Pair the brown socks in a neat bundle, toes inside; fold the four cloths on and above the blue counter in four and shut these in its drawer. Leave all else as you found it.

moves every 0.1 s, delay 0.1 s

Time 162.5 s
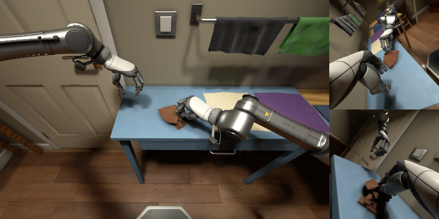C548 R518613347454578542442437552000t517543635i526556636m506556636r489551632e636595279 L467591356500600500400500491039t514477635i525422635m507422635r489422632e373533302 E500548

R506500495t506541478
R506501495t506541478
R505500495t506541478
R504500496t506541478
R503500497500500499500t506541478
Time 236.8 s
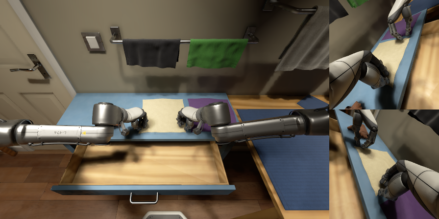C547 R526639351495600507438491578016t516534634i525567636m506567635r488568631e628571305 L473639350505600507437509423007t517461635i525438636m506438635r489437631e372577296 E500547

R499499495502507501500t500498500i500502500m500501500r500501500 L501499496502492499500t500501500i500499500m500499500r500499500
R499499495502508501500t499495500i500505500m500505500r500505500 L500498496502492499500t499505500i500495500m500495500r500495500
R499499495502509501500t500499500i500501500m500501500r500501500 L500498496502491499500t500501500i500499500m500499500r500499500e503509499
R500498495502509500500t499496500i500504500m500504500r500504500 L500499495502490499500t499504500i500496500m500496500r500496500
R500498494502509500500t500499500i500501500m500501500r500501500 L501499495502491499500t500501500i500499500m500499500r500499500
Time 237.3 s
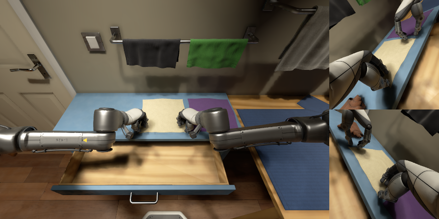C547 R525639350494599511450487586026t515530634i525572636m506572635r488572631e627577303 L473639348506599511449512415016t516465635i525433635m506433635r489433631e373583294 E500547

R500499494502509501500t499496500i500505500m500505500r500505500 L501498495502491499500t499504500i500496500m500496500r500496500
R499499495502509501500t500499500i500501500m500501500r500501500e494510501 L501499495502490500500t500501500i500499500m500499500r500499500
R499499495502508501500t499496500i500504500m500504500r500504500e493509502 L501499495502490500500t499504500i500496500m500496500r500496500
R499499495502508501500t500499500i500501500m500501500r500501500e493510501 L501499495502491499500t500501500i500499500m500499500r500499500
R500499495502508501500t499495500i500504500m500504500r500504500 L500499496502492499500t499504500i500496500m500496500r500496500
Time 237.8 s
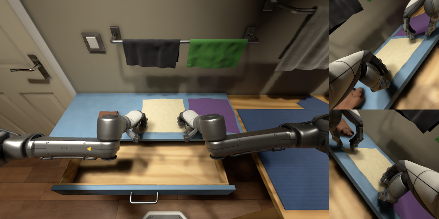C547 R525638348494599516465483592033t515526634i525576636m506575635r488576631e625583303 L474638346505599515466516407023t515469635i525430636m506430635r489429631e376590293 E500547

R500498495502508500500t500499500i500501500m500501500r500501500 L500499496502492500500t500501500i500499500m500499500r500499500
R500500495502507500500t499496500i500504500m500504500r500504500 L500499496502492500500t499504500i500496500m500496500r500496500
R499499496502507501500t500499500i500501500m500501500r500501500 L501499496502493500500t500501500i500499500m500499500r500499500
R500499496501506500500t499496500i500504500m500504500r500504500 L501499497502494500500t499504500i500496500m500496500r500497500
R499499497501504500500t499493500i500506500m500506500r500506500 L501500497501495500500t499506500i500494500m500494500r500494500
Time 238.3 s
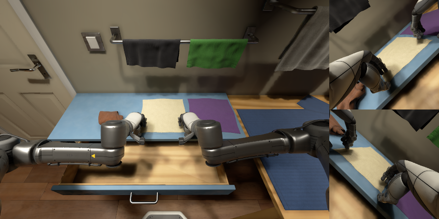C547 R525638346495598520478480596042t514522634i525580636m506580636r488581632e621589302 L474638345504598519480520404031t515473635i525426636m506425635r489425631e380597292 E500547

R499500498501502500500t498490500i500509500m500509500r500509500 L500500498t499509499i500491500m500491500r500491500
Rt498489500i500510500m500511500r500510500 Lt498511499i500490500m500490500r500490500
Ri500508500r500508500 Lt498511500i500489500m500490500r500489500
Lt498510500i500490500m500490500r500490500
hold
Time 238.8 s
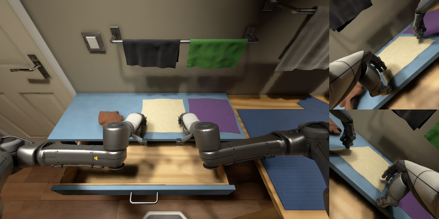C547 R525638345496598521482479596067t512510634i525592636m507592636r488593632e620591303 L474638345503598520484520403057t513485634i525413636m507413635r489412631e381599292 E500547

hold
hold
R500502499 L500502499t500501500
R500505499 L500506499
R500507499 L501507499
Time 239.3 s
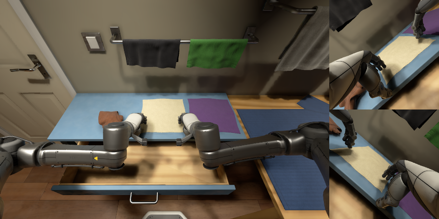C547 R525639345496598521482479596069t512508634i525594636m507593636r488594632e620591302 L474639345503598520484520403069t512492634i525407636m507406635r489406631e381599292 E500547

R500507499 L501506499
L500504499
hold
hold
hold
R501502499 L500501499
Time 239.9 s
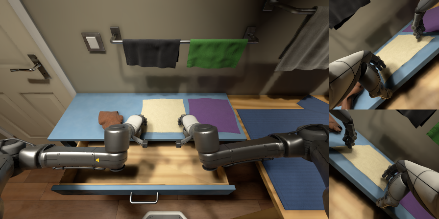C547 R525641345496598521482479596069t512508634i525594636m507593636r488594632e620593302 L474642345503598520484520403070t512492634i525407636m507406635r489406631e381600291 E500547

R501505499 L500504499
R500507499 L501507499
R499508499e499502500 L501509499e500502499
R500508499e499500501 L500508499
R500506499e499501500 L499506499
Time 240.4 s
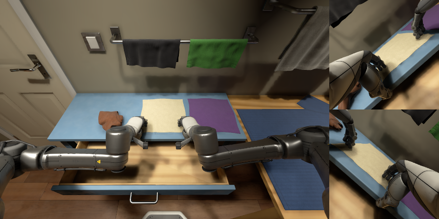C547 R525645345496598521482479596069t512508634i525594636m507594636r488594632e620594301 L474645345503598520484520403070t512492634i525407636m507406635r489406631e382601290 E500547

Re500502499
R500501499
hold
hold
R500500498500500500500t500501499m500498500r500499500 L501500498501500500500t500498500i500501500m500502500r500502500
R500500497t501503499i500497499m500496500r500496500 L501500497t500496500i500502500m500501500r500504500
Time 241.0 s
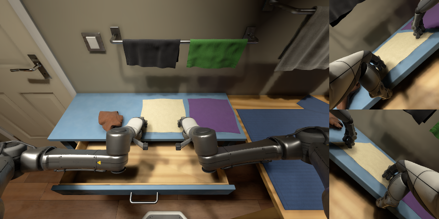C547 R525646345496598521482478596069t512508634i525594636m506594635r488594632e620595301 L474646345503598521484521404070t512492634i525407636m507405635r489406631e381602290 E500547

R500500496501500500500t501504500 L501500496501500499500t501484499i499509500m500505500r500505500
R500500496502500500500t501504500i500496500m500495500r500496500 L500500496501500499500t500498500i500502500m500503500r500502500
R500500496t500501500i500499500m500499500r500497500 L500500496502500500500t500499500i500503500m500505500r500502500
R500500496501500501500t500508500i500495500m500498500r500495500 L500500496502500500500t500503500i500503500m500505500r500503500
R499500496502500501500t500501500i500498500r500499500 L501500496i500504500m500505500r500504500
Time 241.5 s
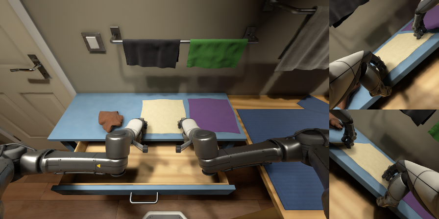C547 R525646344496597524482476595061t512513634i525590635m506591635r488589632e620596300 L474646343504597523484524404060t513486634i525411636m507408635r489410631e381603288 E500547

R499500496t500503500i500496500m500495500r500497500 L501500496502500500500i500504500m500505500r500504500
R500500496502500500500t500502500i500496500r500497500 L501500496502500500500i500503500m500505500r500503500
R500500496503500500500t501504500i500495500m500495500r500495500 L500500496502500499500i500504500m500505500r500504500
R500500496503500501500i500496500m500495500 L500500496502500499500i500504500m500505500
R499500496502500501500t501504500i500496500m500495500r500496500 L500500496503500500500t500495500m500501500r500504500
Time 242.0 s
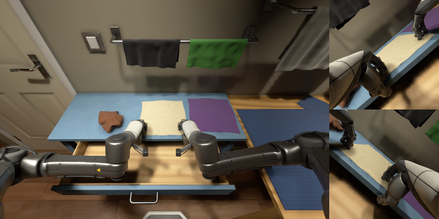C547 R525646342495596527482472594051t513518634i525583635m506587635r488584632e620598298 L474646342504596527484527405055t512487634i525417636m506415635r489416631e381605286 E500547

R500500496503500501500i500496500m500495500 L501500496503500500500t501482498i499509498m500504499r500504500
R500500496503500500500t501503500i500496500m500495500r500496500 L501500496503500499500t500497500i500503500m500503500
R500500496503500500500t500503500i500497500m500495500 L500500496503500499500t500499500i500503500m500505500r500503500
R499500495503500501500t500503500i500496500m500495500r500496500 L500500496504500499500t500501501i501502501m500504501r500504500
R499500495504500501500t500503500m500495500 L500500496504500500500t501497500m500505500
